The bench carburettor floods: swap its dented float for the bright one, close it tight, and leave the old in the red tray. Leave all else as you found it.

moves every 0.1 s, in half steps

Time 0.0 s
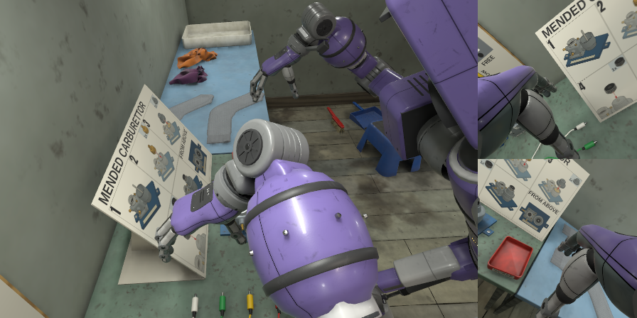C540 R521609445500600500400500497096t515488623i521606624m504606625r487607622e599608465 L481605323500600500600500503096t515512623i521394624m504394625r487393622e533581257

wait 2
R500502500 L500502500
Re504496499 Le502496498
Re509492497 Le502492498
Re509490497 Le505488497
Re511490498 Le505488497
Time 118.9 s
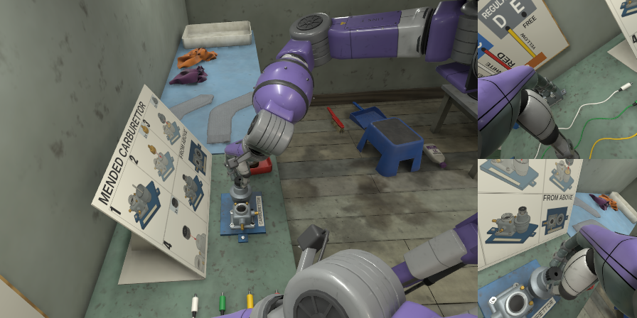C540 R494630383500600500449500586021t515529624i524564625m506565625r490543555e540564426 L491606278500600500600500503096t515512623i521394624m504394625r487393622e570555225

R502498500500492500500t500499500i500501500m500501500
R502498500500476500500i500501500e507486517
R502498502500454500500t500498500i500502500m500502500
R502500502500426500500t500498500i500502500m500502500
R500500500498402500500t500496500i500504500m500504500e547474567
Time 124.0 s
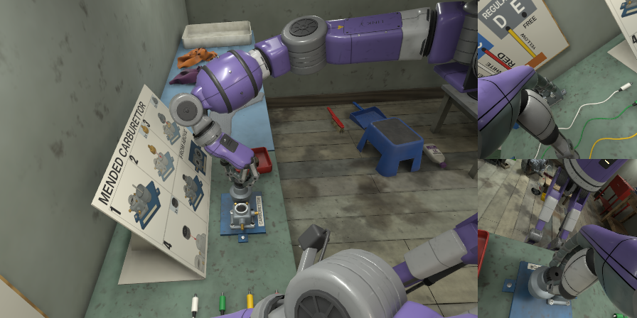C540 R494631384500600501591500458021t515528624i524563626m507564626r490541558e533561412 L491605278500600500600500503096t515512623i521394624m504394625r487393622e570555225

R500498500498616502500t501512497i499494498m499492497r500501498e545498603
R500498500498614502500t501513497i499493498r500501499
R500498500498612500500t501515496i499492498m500491497r500501499e561486600
R498498500498614500500
R498498500500614502500
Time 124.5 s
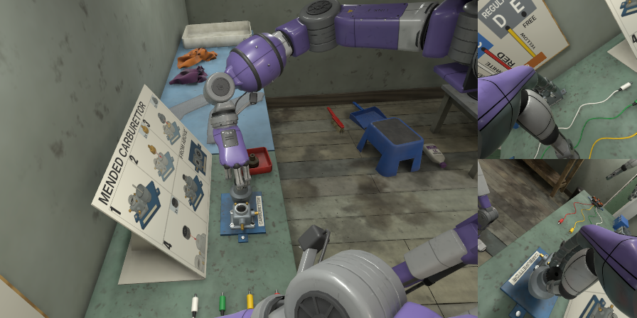C540 R494631383501600501511501401020t515528624i525563626m507564626r490543556e547559437 L491606278500600500600500503096t515512623i521394624m504394625r487393622e570555225

R500498502500608502500e560466565
R500498500500588502500
R500498500500568502500e522456522
R500498502500560502500
R500498502500556502500
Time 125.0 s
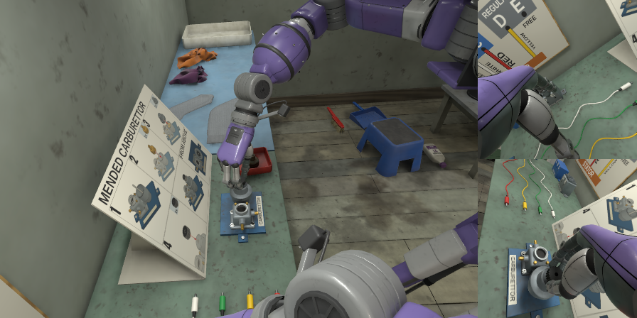C540 R494630383501600500444501417020t515528624i525563626m507564626r490543556e555549447 L491606278500600500600500503096t515512623i521394624m504394625r487393622e570555225

R500498500500552502500e502470500
R502498500500552500500
R502500500500552500500
R500500500500552500500
R500500502500564500500
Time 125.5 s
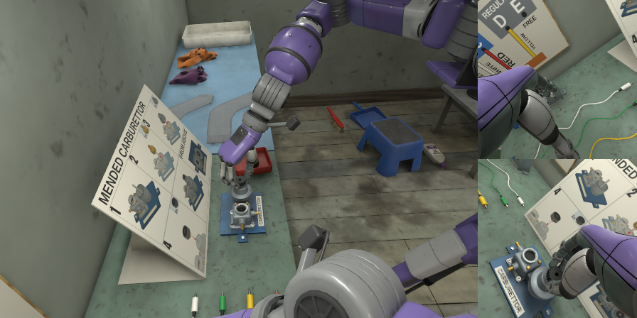C540 R494630383500600500413500451020t514529624i525563626m507564626r490543556e557548448 L491605278500600500600500503096t515512623i521394624m504394625r487393622e570555225

R500498502500582500500t503514496m499491496
R500498502500598500500e472528475
R500498500500608500500
R500498500502612500500
R502498500502616500500e438522428
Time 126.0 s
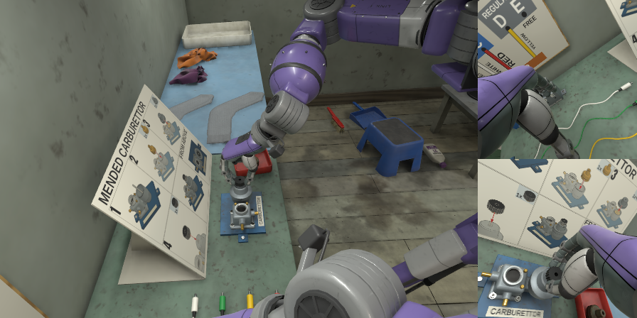C540 R494630383500600499408500539020t516528624i525563626m506564626r490543556e549556441 L491605278500600500600500503096t515512623i521394624m504394625r487393622e570555225

R502498500502608500500
R502498500502590500500
R502498500502566498500e470514452
R502498500500534498500
Rt501513497i498493498m500493497
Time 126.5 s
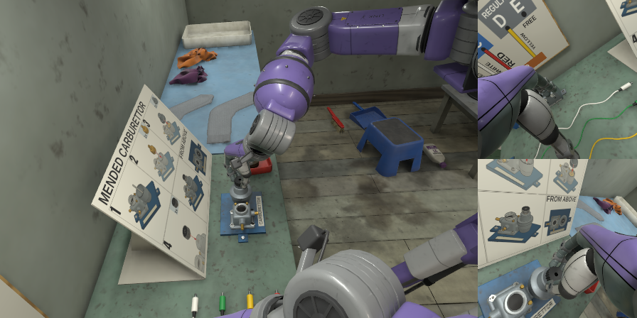C540 R494630383500600500446500584020t516528625i525563626m506564626r490543556e540560427 L491606278500600500600500503096t515512623i521394624m504394625r487393622e570555225

Rt500511497i498494498r500501500
Rt500513497
Rt500508498i499496498m499496498
R502498498500494500500t500501500i500499500m500499500r500499500
R502498500500484500500t500499500i500501500m500501500
R502498500500464500500t500498500i500501500m500501500
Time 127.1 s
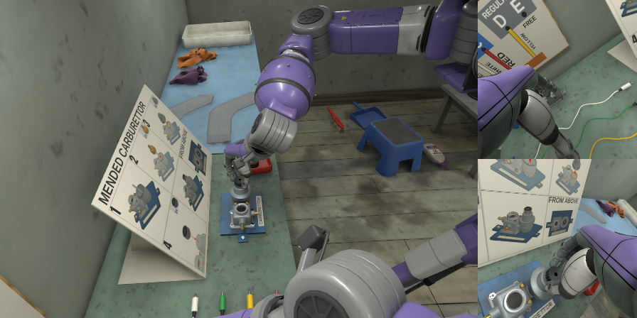C540 R494630383500600500439500580024t516527625i524565626m506566626r490543556e540560428 L491605278500600500600500503096t515512623i521394624m504394625r487393622e570555225

R502498500500438500500t500498500i500501500m500502500
R500500500500412500500t500498500i500502500m500502500e540476560
R500500500500396500500t500495500i500508500m500506500r500499503
R502500500500388500500t499496499i500506499m500505499r500499505e561476570
R502500500498388500500r500498506
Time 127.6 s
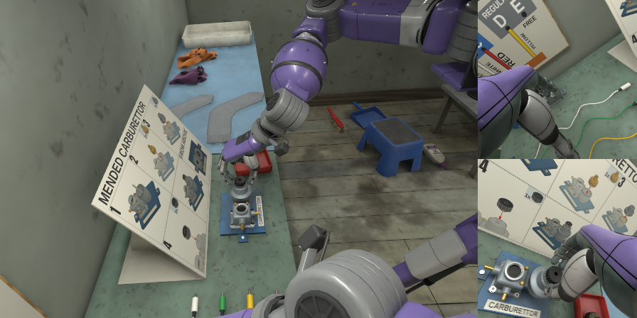C540 R494630383500600501400500508035t516522624i524572625m506571625r490541560e550555442 L491605278500600500600500503096t515512623i521394624m504394625r487393622e570555225

R500500500498390500500t499500500r500499506e549470547
R500502500498398500500i499500500r500499505
R498498500498420500500e509458508
R498498502498440502500i500499500
R498498502498450500500
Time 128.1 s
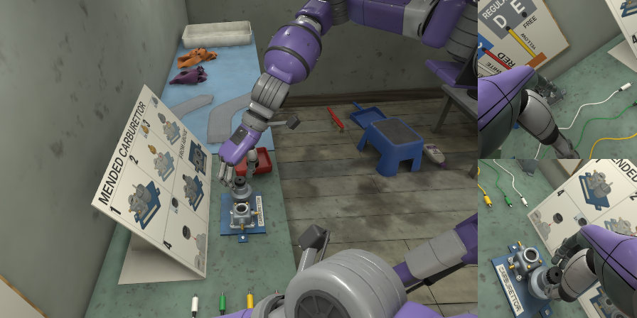C540 R495631383500600501421501439035t515522625i524572625m506572625r490540566e556547448 L491605278500600500600500503096t515512623i521394624m504394625r487393622e570555225

R500500502498452500500
R496498501500452500500e496508497
R498500500500448500500
R500502500500446500500
R500500500498444500500
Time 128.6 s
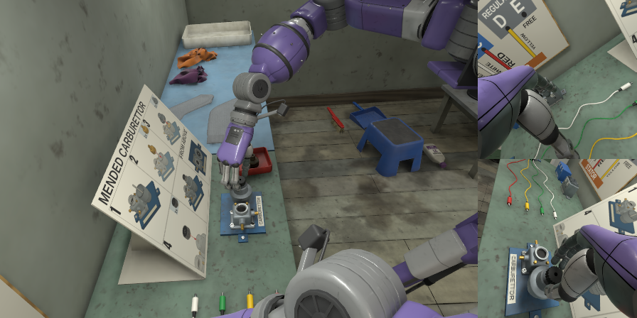C540 R494630384500600501455501411035t515522625i524571625m506572625r490540566e555549447 L491605278500600500600500503096t515512623i521394624m504394625r487393622e570555225

R500500500500436500500
R500500500500414500500
R500502498500394500500
R500502498498386500500e436526424
R500500498500386500500
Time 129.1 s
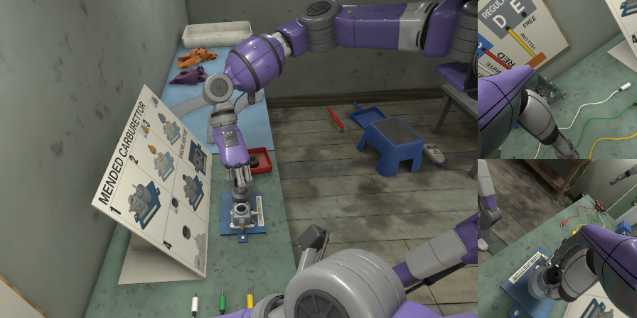C540 R494631383500600499536499407035t515522625i524571625m506572625r490540566e546559437 L491605278500600500600500503096t515512623i521394624m504394625r487393622e570555225

R498500500502386500500
R500502500502386500500e442506394
R500502502502386500500
R498500502504384501500
R498500502504388501500e473492422
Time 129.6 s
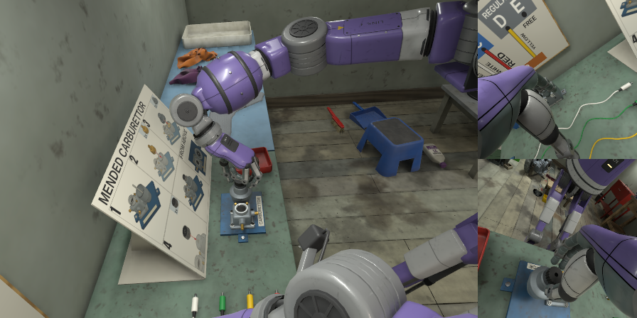C540 R494631383501600498598499481035t515522625i524571625m506572625r490540566e533561412 L491605278500600500600500503096t515512623i521394624m504394625r487393622e570555225

R498498500504392503500
R498498502504408503500
R498500502504434501500
R500502502504466501500
R500500502502490500500
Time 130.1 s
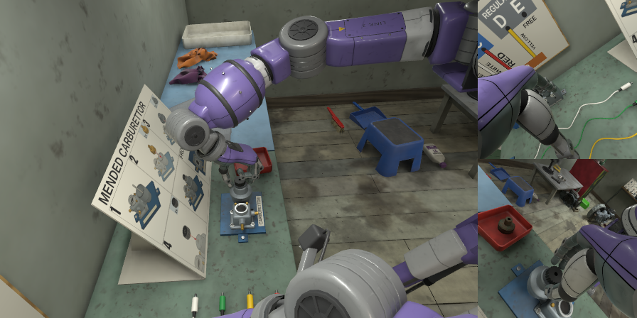C540 R494631383500600500592500539035t515522625i524571625m506572625r490540566e531559404 L491605278500600500600500503096t515512623i521394624m504394625r487393622e570555225

hold
hold
Rt500505500i500496500m500496500
R498500500m500495500
Rt500505500i500496500m500495500
Rt500505500i500496500m500495500
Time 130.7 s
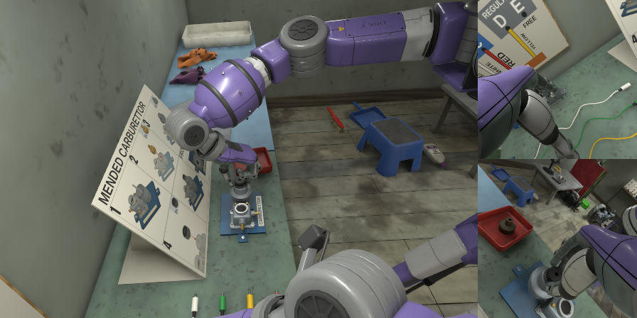C540 R494631384500600500592500539026t515527625i524567625m506567625r490540566e531559404 L491605278500600500600500503096t515512623i521394624m504394625r487393622e570555225

Rt500505500i500496500m500495500
Rt500500499i500496500m500499500
Rt500502499i499500500m500499499
Rt501508498i499498499m500497498
Rt501514497i499496499m500494498r500500497
Rt501517496i499494499m500492498
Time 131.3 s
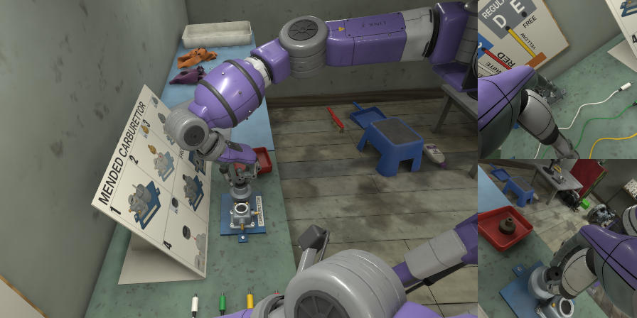C540 R494631384500600500592500539021t515529624i524564625m507565625r490540564e531559404 L491605278500600500600500503096t515512623i521394624m504394625r487393622e570555225

R500498500500508500500r500500497
R500500500500532500500i499494498r500500497e504500503
R502500500500560500500m499492497
R500500500500588502500r500500497
R500500500500604500500
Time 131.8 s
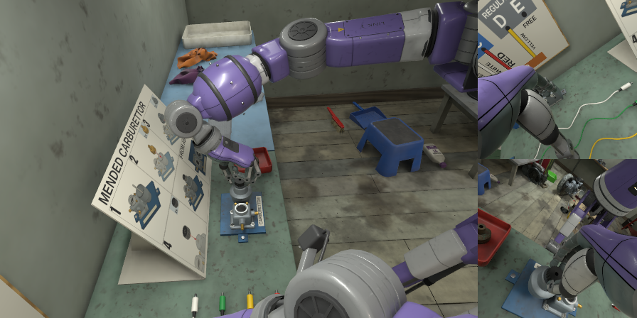C540 R494631384500600500600500492021t515529625i524564625m506565625r490540560e532560407 L491606278500600500600500503096t515512623i521394624m504394625r487393622e570555225

R500498500500610500500r500501497e522502569
R500500500500612500500
R500498500500614502500
R500498500498614502500r500501499e556490607
R500498500498616502500
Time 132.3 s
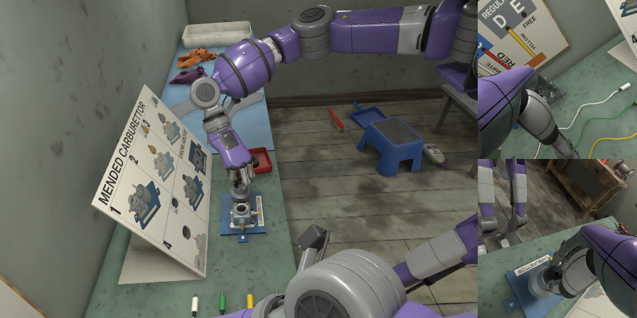C540 R494631384500600501547501412020t515529625i524565625m506565625r490542557e541560429 L491605278500600500600500503096t515512623i521394624m504394625r487393622e570555225

R500498500498612500500
R500498500498614500500i499493498r500501499e565474579
R500498500498606502500
R500498500500584502500
R498498498500566500500e517460517
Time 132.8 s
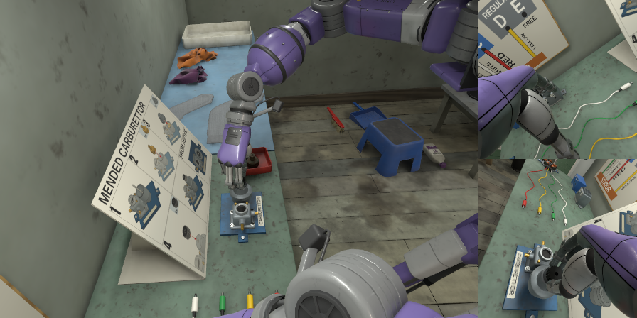C540 R494631384500600501461501408020t515529625i524564625m506565625r490543556e555554447 L491605278500600500600500503096t515512623i521394624m504394625r487393622e570555225

R498498500500560500500e505448505
R498498500498558502500
R500498500498554500500e506472503
R500498498498550500500e509506508
R500500498500550500500
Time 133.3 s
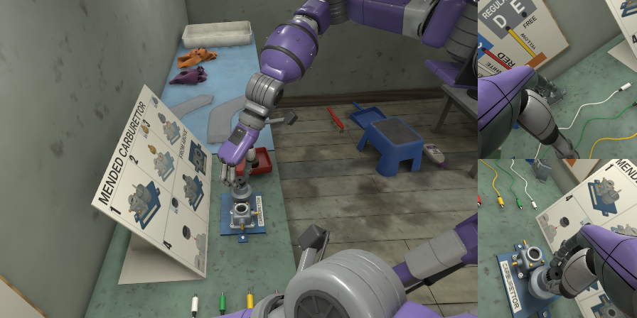C540 R494631383500600500423500436020t514529625i524564625m506565625r490543556e556546448 L491606278500600500600500503096t515512623i521394624m504394625r487393622e570555225

R500498500500554500500
R500498500502568500500
R498498500500584500500
R498498500500590502500
R500498500500586502500
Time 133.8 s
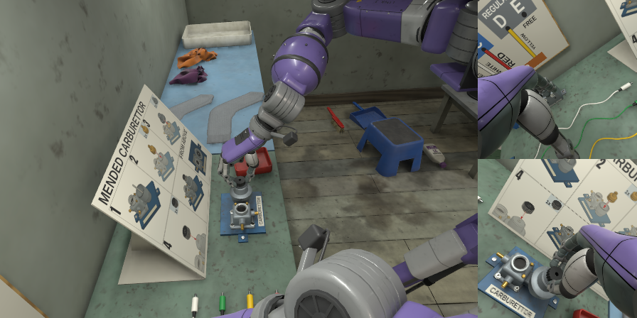C540 R494631383500600500400500496020t513529625i524564625m506565626r490543556e555555447 L491605278500600500600500503096t515512623i521394624m504394625r487393622e570555225

R500498500502582500500e459516458
R500498500502578500500
R500498502502572500500t505515496
R500498502500566500500e463512455
R500498502500560498500
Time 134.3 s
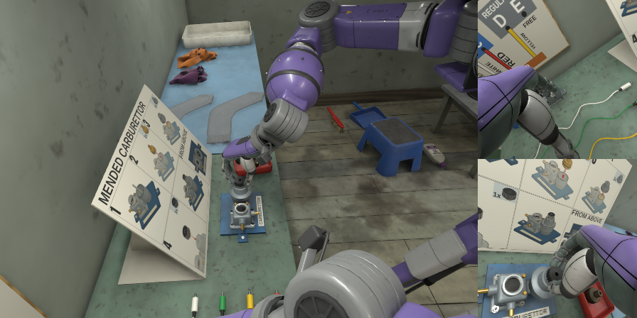C540 R494631383500600500418500557020t512529624i524564625m506565626r490543556e545559436 L491606278500600500600500503096t515512623i521394624m504394625r487393622e570555225

R500498502500556498500
R502498500500552500500
R502498500502546500500t508515496
R502498500502530500500e486502477
hold
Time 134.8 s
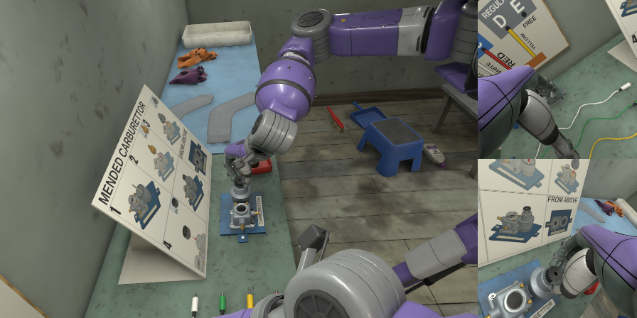C540 R494630383500600500444500583020t511530624i524564625m506564625r490543556e540562428 L491606278500600500600500503096t515512623i521394624m504394625r487393622e570555225

Rt510515496
hold
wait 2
Rt511515496i498493498
R500496498
hold
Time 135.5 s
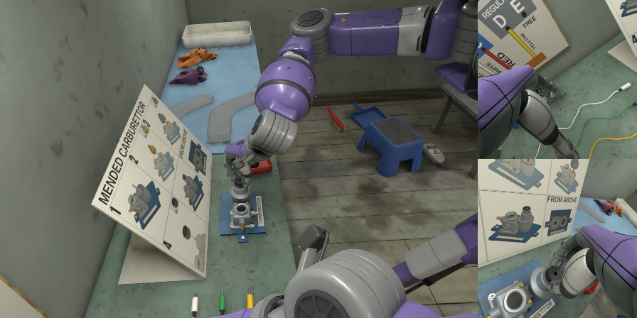C540 R494630383500600500443499582020t512530624i524564625m506564625r490543556e540562427 L491605278500600500600500503096t515512623i521394624m504394625r487393622e570555225

hold
R500496500500526500500
R500496500500544500500
R500498498500536500500
R500498500500516500500
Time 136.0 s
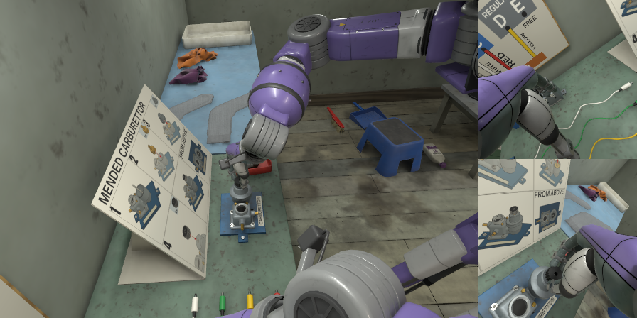C540 R494630383500600500462500592020t514530625i524564625m506565626r490543556e538563424 L491606278500600500600500503096t515512623i521394624m504394625r487393622e570555225

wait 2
Rt506511497i498494498m500494497
Rt502504499i499498499m500498499
Rt500499500i500501500m500501500
Rt500499500i500501500m500501500
Rt500499500i500502500m500502500
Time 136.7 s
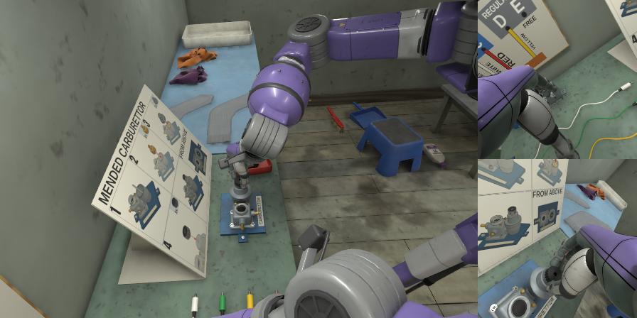C540 R494630383500600500462500593024t514527625i524566625m506566626r490543556e538564423 L491605278500600500600500503096t515512623i521394624m504394625r487393622e570555225

Rt501498500i500502500m500503500
Rt501494500i500505500m500506500r500499502
Rt501489500i500510500m500510500r500499505
Rt500486500i500515500m500514500r500499505
Rt500486500i499515500m500513500r500499506
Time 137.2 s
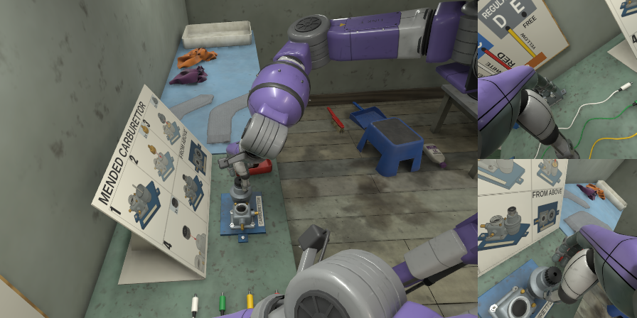C540 R494630383500600500463500593051t515515625i524580625m506580626r490541561e538564423 L491605278500600500600500503096t515512623i521394624m504394625r487393622e570555225

Ri499509500r500499505
Rr500499504
hold
Rr500500501
R500496500500498500500
R500480500500484500500
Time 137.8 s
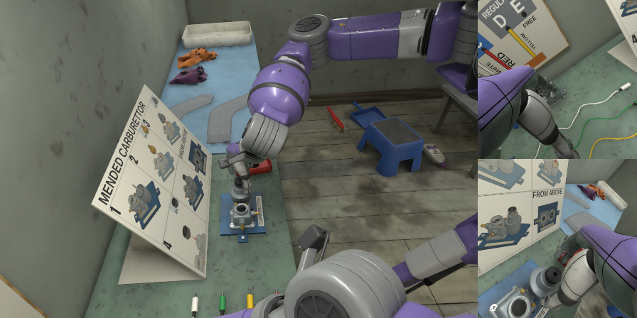C540 R494629383500600500461500592063t515507625i523586625m506585625r490540566e538563424 L491606278500600500600500503096t515512623i521394624m504394625r487393622e570555225

R502458500500470500500
R510430500500462500500e514452535
R520410502500462500500e521442542
R538404501500462500500e528444548
R553414501500462498500e534454551
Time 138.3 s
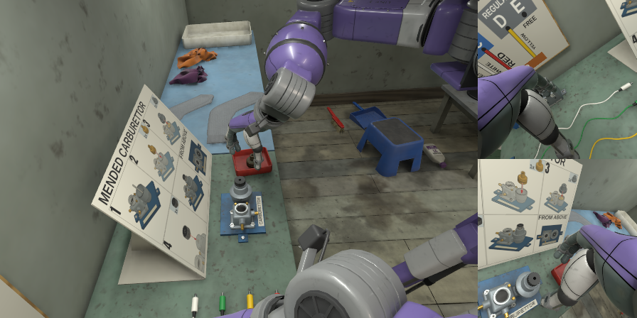C540 R500609383499600500433499574063t515507625i523586625m506585625r490540566e543552433 L491606278500600500600500503096t515512623i521394624m504394625r487393622e570555225

R553440501500462498500e533468542
R538462501500464498500
R520482502500476498500
R506494501
hold
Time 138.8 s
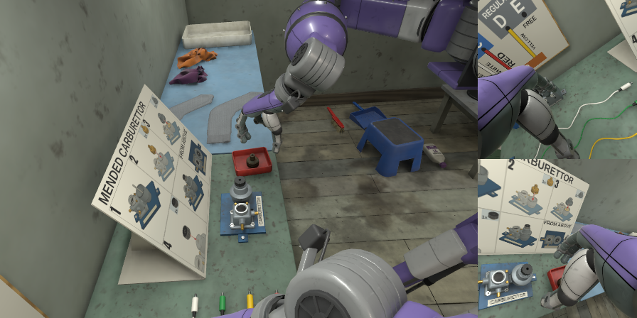C540 R507602384500600501419500559063t515507625i523586625m506585626r490540566e549547441 L491605278500600500600500503096t515512623i521394624m504394625r487393622e570555225

hold
hold
hold
R500502500
hold
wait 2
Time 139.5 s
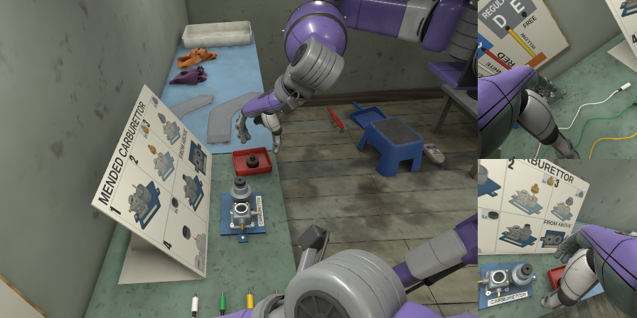C540 R507603384500600501419500559063t515507625i523586625m506585625r490540566e549547441 L491605278500600500600500503096t515512623i521394624m504394625r487393622e570555225

hold
hold
hold
hold
hold
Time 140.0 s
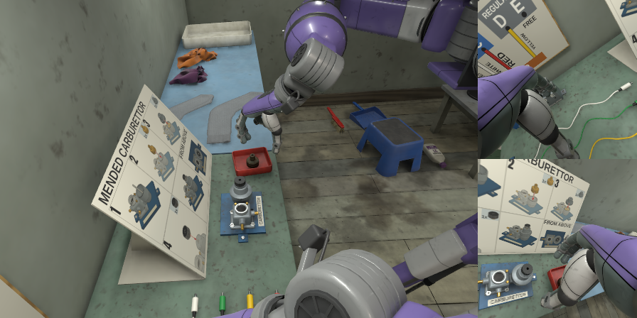C540 R507603384500600501419500559063t515507625i523586625m506585626r490540566e549547441 L491605278500600500600500503096t515512623i521394624m504394625r487393622e570555225

done
